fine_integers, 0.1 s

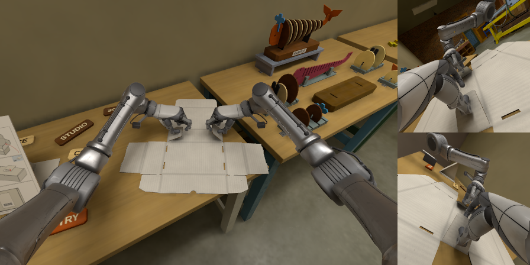R 697 -68 40, 1 40 -92, 3 92 40, 11, tips 16 30 122, 19 68 124, 7 48 71, -11 45 63. L 698 60 41, 1 -40 -92, -2 92 -40, 13, tips 16 -29 121, 18 -68 123, 7 -48 71, -11 -45 63. Base. Head 0 47. Camera 137 -1 635, 68 0 -73, -1 -100 0
69730,-6770,4041,554,30727,6335,1148,1641,3034,12155,1914,6775,12388,684,4828,7101,-1115,4470,6331,69803,5978,4121,-419,30683,-6364,1276,1623,-2905,12122,1844,-6789,12314,670,-4813,7106,-1101,-4533,6306,0,0,0,-59,8182

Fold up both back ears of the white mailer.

69778,-5887,2177,582,30804,5951,1439,1558,2919,12217,1783,7182,12202,684,4838,7687,-1116,4327,6976,69694,5111,2265,-441,30768,-5987,1339,1605,-2975,12288,1789,-7117,12259,670,-4714,7796,-1102,-4451,6881,-18,14,1,-35,8189
